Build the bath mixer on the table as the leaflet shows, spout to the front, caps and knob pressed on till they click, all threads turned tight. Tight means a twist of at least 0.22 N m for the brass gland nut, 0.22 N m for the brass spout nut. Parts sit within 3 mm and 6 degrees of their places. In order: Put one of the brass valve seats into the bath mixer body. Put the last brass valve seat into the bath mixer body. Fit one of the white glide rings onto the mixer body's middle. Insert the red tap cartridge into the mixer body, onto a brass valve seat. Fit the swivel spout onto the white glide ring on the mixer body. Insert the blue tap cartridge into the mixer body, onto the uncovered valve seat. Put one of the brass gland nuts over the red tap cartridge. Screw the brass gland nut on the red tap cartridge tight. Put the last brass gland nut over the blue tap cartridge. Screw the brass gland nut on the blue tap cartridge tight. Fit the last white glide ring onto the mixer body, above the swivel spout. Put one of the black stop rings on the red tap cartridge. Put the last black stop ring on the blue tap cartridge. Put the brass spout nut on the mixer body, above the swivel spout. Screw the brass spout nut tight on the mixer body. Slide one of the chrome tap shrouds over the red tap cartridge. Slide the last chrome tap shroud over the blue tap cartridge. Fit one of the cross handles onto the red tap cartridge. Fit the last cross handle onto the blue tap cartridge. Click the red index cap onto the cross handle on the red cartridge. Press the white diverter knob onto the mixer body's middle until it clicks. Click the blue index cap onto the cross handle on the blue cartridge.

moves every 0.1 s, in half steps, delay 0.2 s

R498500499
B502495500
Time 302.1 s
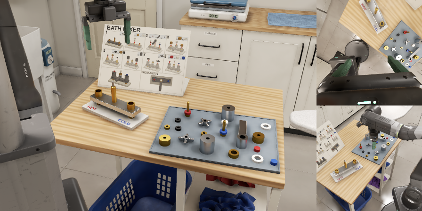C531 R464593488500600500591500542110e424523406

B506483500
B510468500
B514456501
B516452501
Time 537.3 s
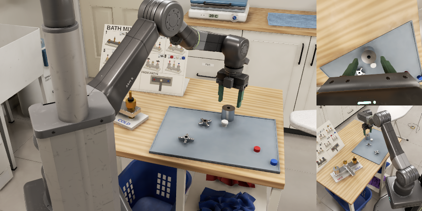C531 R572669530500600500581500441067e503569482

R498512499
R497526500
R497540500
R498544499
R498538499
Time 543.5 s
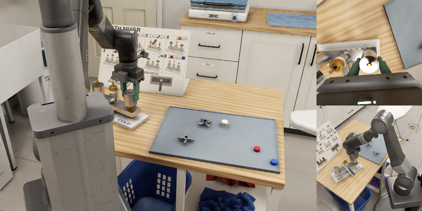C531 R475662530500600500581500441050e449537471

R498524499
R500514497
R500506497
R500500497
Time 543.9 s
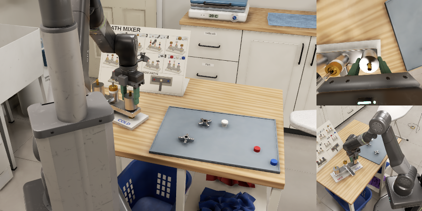C531 R475667531500600500581500441050e450539474

hold
hold
R500500497500500500510
hold
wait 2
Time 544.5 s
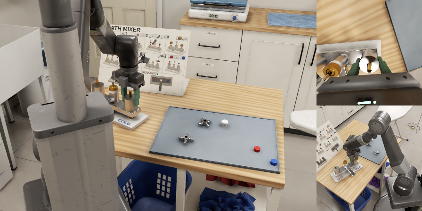C531 R475668530500600500580500441050e450539475

hold
hold
R498484499
R498460499
R500436497
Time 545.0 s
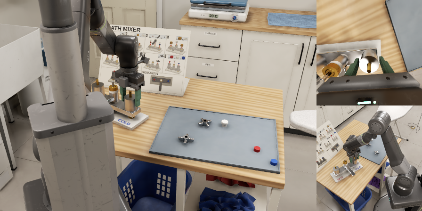C531 R475668530500600500581500441060e450539475

R501424496
R516432493500498500500
R543454492500496500500
R571480489500494500500
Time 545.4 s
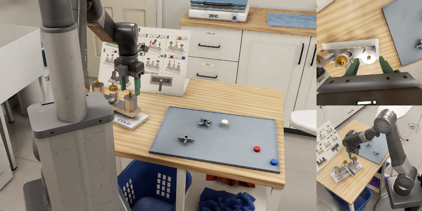C531 R475654530500600500581500441060e449535467

R591500485500492500500
R601512485500490500500
R602522484500490500500
R602526484501490498500
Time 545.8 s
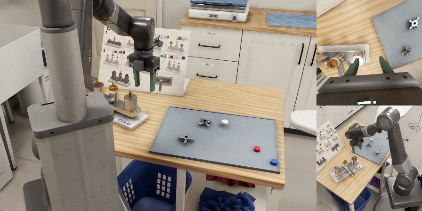C531 R492651528500600500584500445060e455534465

R601530483500490497500
R599532481498490499500
R598534483500490500500
R597536484501490498500
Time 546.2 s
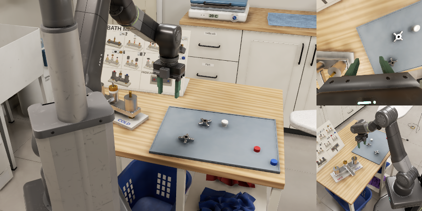C531 R515657525500600500588500452060e467539469

R597540484501490498500
R591544485501490498500
R584550487500492497500
R561550489498494499500
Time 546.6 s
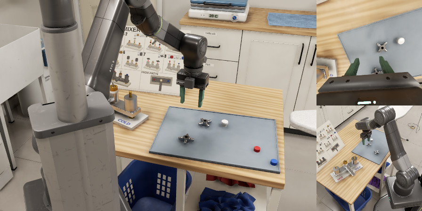C531 R536666521499600500591501459060e481547474

R532544493
R510528498
R500510500501500498500
hold
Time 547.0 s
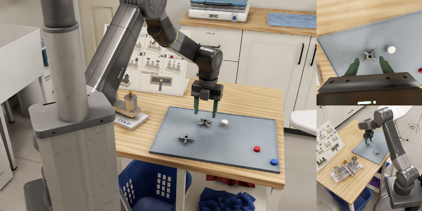C531 R548676520499600500593500462060e491556478

hold
hold
R500516497500506500490
R501532496500512500500
R500540497500510500500
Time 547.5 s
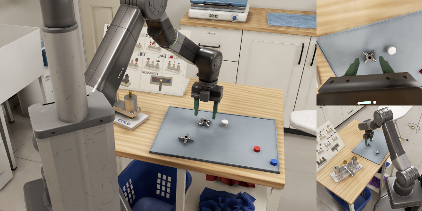C531 R548677520500600500593500462060e492556478

R498536499
R497522497501502498500
hold
R498498499
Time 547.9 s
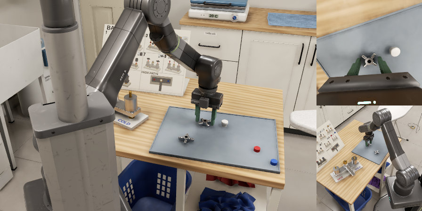C531 R548685519500600500590500456050e494560481

hold
hold
hold
R498498499500500500468
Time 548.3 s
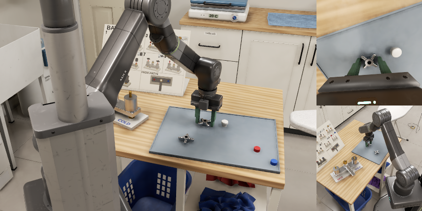C531 R548686519500600500590500456050e495561481

hold
hold
hold
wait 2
R496486499500498500500
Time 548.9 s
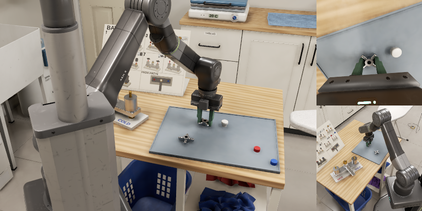C531 R548686519500600500590500456033e495561481

R492464501
R470444508500494500500
R441434518500488500500
R419436526500484500500
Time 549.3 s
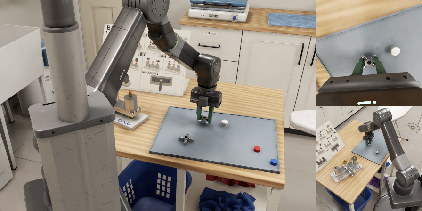C531 R546681520500600500590500457033e493559480

R408442530500484500500
R405448533500484500500
R402452533500484500500
R401458532499484502500
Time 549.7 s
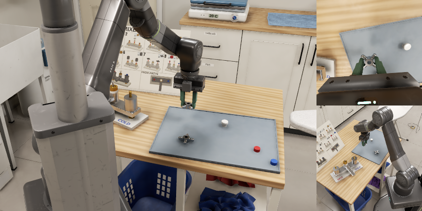C531 R529668526501600500595500468033e480549477

R401460532499484502500
R401462534502484501500
R399462533502482501500
R398464532500482500500
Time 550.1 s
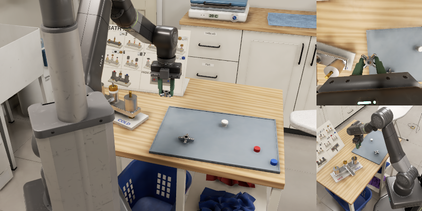C531 R507659533500600500598500480033e467542475

R396468533500484500500
R398468535502484501500
R398470535500484503500
R396472533499484502500
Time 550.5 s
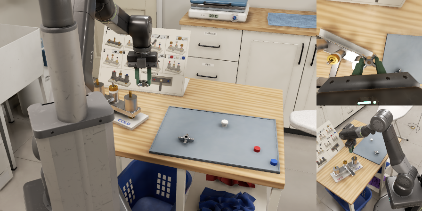C531 R485652541501600500600499492033e455539473

R396476533500484500500
R395480532502484501500
R394484534502484501500
R399496533500486500500
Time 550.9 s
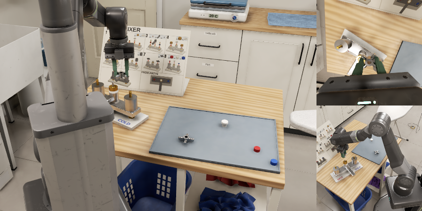C531 R462647549500600500600500505033e444538473

R408510530500488500500
R431524520
R464534509502498501500
R490530502
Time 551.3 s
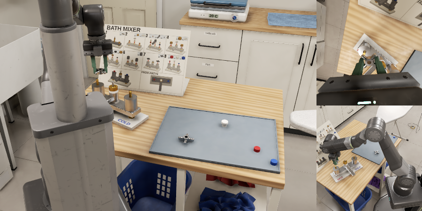C531 R441647556501600500599499515033e435540477

hold
R500500497
hold
hold
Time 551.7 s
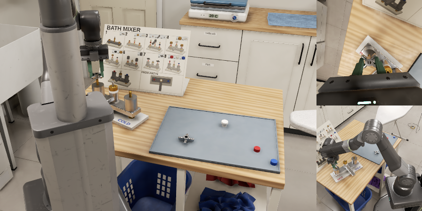C531 R439652557500600500599500515033e433542480

hold
hold
R503498497
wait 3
R500502497
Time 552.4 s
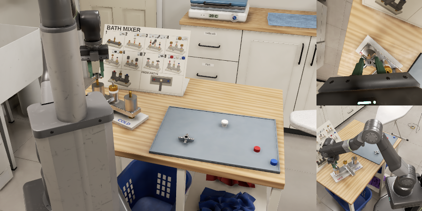C531 R439652557500600500599500515033e433542480

R498508496
R498514496
R498516499
hold
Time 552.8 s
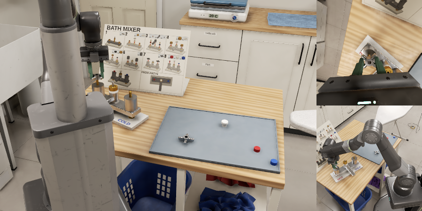C531 R439654557500600500599500515033e433543480

R500502497
hold
hold
R500508497
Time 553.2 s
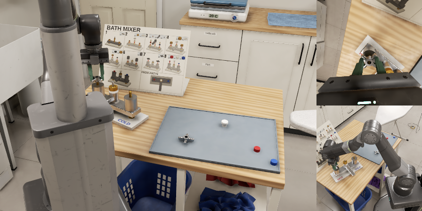C531 R439656557500600500599500515033e433544481

R500518497
R500520497
R500516497
R500508497
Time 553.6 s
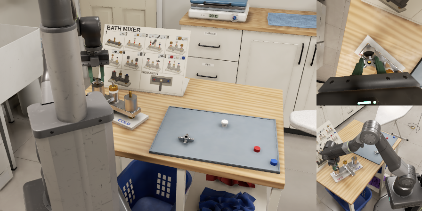C531 R439659557500600500599500515033e432544482

R500502497
hold
hold
R500500497500500500517
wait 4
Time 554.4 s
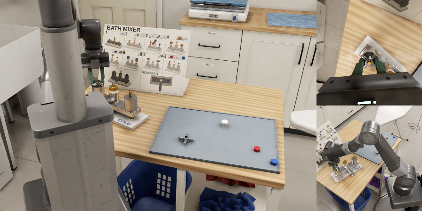C531 R439660557500600500599500515033e432545483

hold
R498482499
R498456499
R509438492500504500500
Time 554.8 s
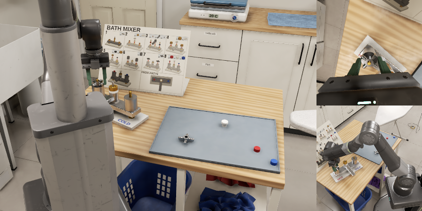C531 R439661557500600500599500515050e432545484

R526434478500512500500
R547446459500520500500
R569466443500526500500
R582486433500532500500
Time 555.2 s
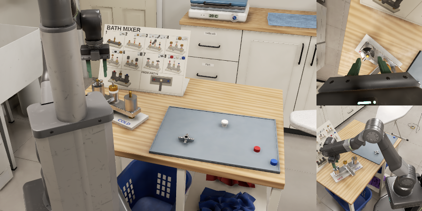C531 R441649555500600500599500511050e434540477

R587500430500534500500
R588510433498532499500
R588516433498532499500
R586522434500532500500
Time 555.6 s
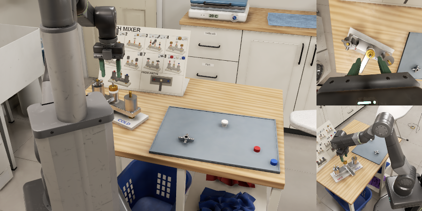C531 R458646542499600500599501488050e442534467

R586524434500532500500
R586526434498532499500
R585528436500532497500
R585530436500532497500
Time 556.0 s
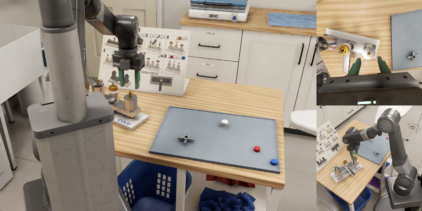C531 R477650528499600500593501464050e449532462

R585530436500532500500
R585532438500532500500
R584536440498532499500
R586538441500532497500
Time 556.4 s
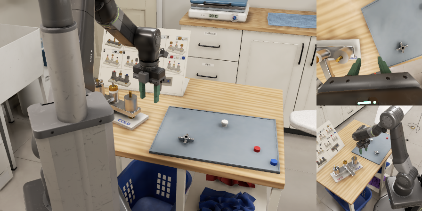C531 R496657514499600500582501443050e458533461

R584540440500532497500
R579542443500530500500
R572548451500530500500
R554546464498524499500
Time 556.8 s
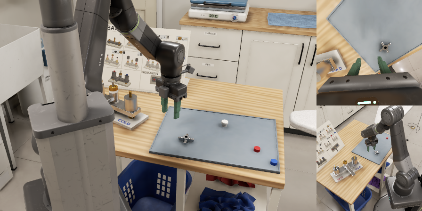C531 R515665501500600500566500425050e470536462

R529540480500514497500
R509526492
R500510497
R497500500500500500500
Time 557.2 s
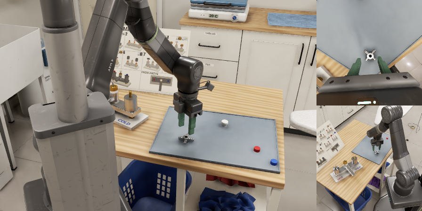C531 R527675493500600500552500414050e481541464

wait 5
R497500500
hold
hold
hold
